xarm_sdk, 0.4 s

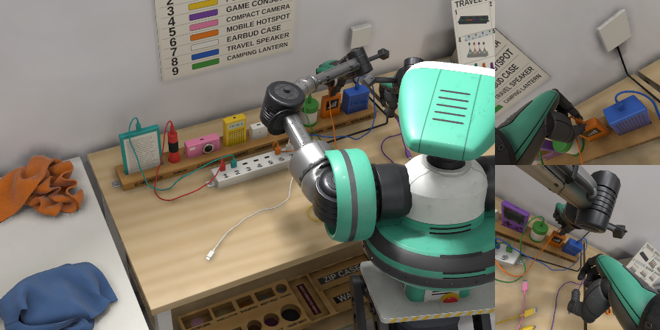R 502 -23 177, 0 0 -100, 100 -1 0, 10, tips 18 29 106, 17 65 108, 6 44 74, -10 40 66, -21 39 59. L 689 81 123, 14 2 -99, -91 -40 -14, 0, tips 14 -36 125, 16 -54 126, 6 -44 66, -10 -41 59, -22 -40 54. Base. Camera -926 533 1324, 73 -9 -67, -12 -99 1
right.set_servo_cartesian([501.6, -22.5, 176.6, 179.8, 0.2, 89.2])
right.set_gripper_position(87)
right.move_thumb(17.8, 29.4, 105.8)
right.move_index(17.5, 65.0, 107.6)
right.move_middle(6.1, 43.6, 74.0)
right.move_ring(-9.7, 39.9, 66.2)
right.move_little(-21.4, 39.5, 59.4)
left.set_servo_cartesian([688.9, 80.8, 122.8, -172.2, -1.9, -66.7])
left.set_gripper_position(0)
left.move_thumb(14.2, -36.0, 124.7)
left.move_index(16.2, -54.1, 126.1)
left.move_middle(6.3, -44.3, 65.9)
left.move_ring(-9.9, -41.5, 58.9)
left.move_little(-21.6, -40.4, 53.6)
base.move(0.0, 0.0, 0.0)

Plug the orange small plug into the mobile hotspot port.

right.set_servo_cartesian([502.2, -22.4, 176.1, 179.8, 0.2, 89.2])
right.set_gripper_position(89)
right.move_thumb(17.8, 29.2, 105.8)
right.move_index(17.1, 64.9, 107.0)
right.move_middle(6.5, 44.0, 74.0)
right.move_ring(-9.7, 39.9, 66.1)
right.move_little(-20.9, 39.6, 58.8)
left.set_servo_cartesian([688.5, 81.6, 117.3, -172.4, -1.7, -66.7])
left.move_thumb(15.7, -50.3, 120.3)
left.move_index(18.3, -40.1, 120.5)
left.move_middle(6.4, -44.9, 63.4)
left.move_ring(-9.9, -42.9, 56.4)
left.move_little(-21.6, -41.4, 52.1)
